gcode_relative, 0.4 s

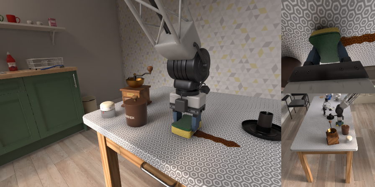R 747 553 25, 0 0 -100, 69 -72 0, 49. Camera 591 157 249, 3 96 -27, 100 -5 -6

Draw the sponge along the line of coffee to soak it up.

G91 G1 X0.9 Y-0.1 Z-0.4 A0.0 B0.0 C0.0 S47.3
